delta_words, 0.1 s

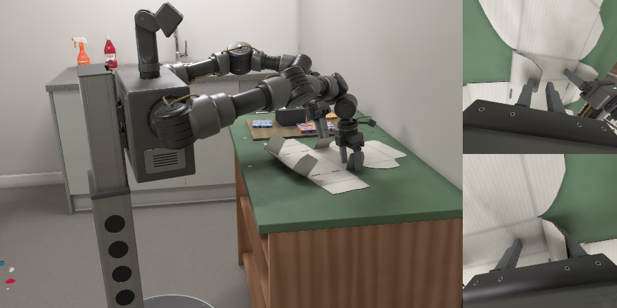R 394 635 1555, 13 99 1, 35 -4 -94, 74. L 326 585 1717, 17 87 -46, 31 -50 -81, 25. Base. Camera 652, -1 35 94, 100 4 0

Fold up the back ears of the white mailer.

R left 1 down 7 tipnear 1 open 1 L right 9 down 20 near 22 tipnear 2 tipright 1 B500500500
